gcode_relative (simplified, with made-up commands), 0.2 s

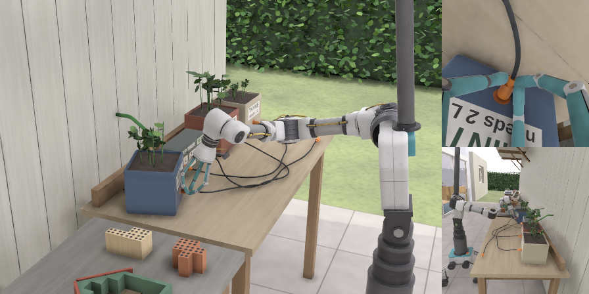R 735 50 879, 35 6 -93, -8 100 4, 5, tips 0 -16 199, 4 1 198, -2 6 196. Base. Camera 123 1872 1871, 24 -89 -39, -96 -27 1

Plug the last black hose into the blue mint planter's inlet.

G91 G1 X6.7 Y2.0 Z0.5 A0.0 B0.0 C0.0 S5.5
